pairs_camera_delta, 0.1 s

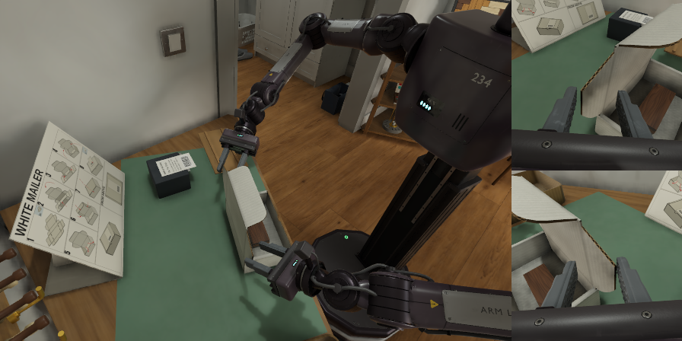R -79 0 837, -32 88 -35, -94 -27 18, 44. L 4 191 653, -76 -13 64, 60 -53 60, 44. Base. Camera 1529, 6 -71 -70

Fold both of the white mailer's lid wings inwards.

R: position x=+1 y=-1 z=+1 rotation rx=-0.2 ry=-0.3 rz=+0.3 grip=-3 | L: position x=+1 y=+0 z=+0 grip=-3 | base forward=+0 left=+0 turn_left=+0.0
